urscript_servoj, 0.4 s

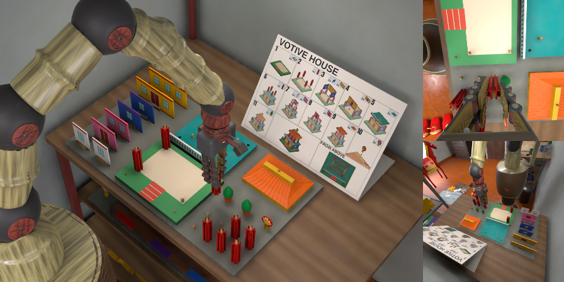R joints 14 16 36 97 0 31 -100, 531 -125 135, 0 0 -100, 100 -6 0, 21. Torso joints 253. Base. Camera -306 -777 1461, 52 41 -75, 62 -78 0
servoj([0.2429, 0.2780, 0.6233, 1.6940, -0.0066, 0.5444, -1.7456])
rq_move(214)
set_torso([0.253])
set_base([0.000, 0.000, 0.0000])

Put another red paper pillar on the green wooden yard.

servoj([0.1267, 0.3458, 0.5944, 1.6085, 0.0028, 0.5890, -1.6380])
rq_move(219)
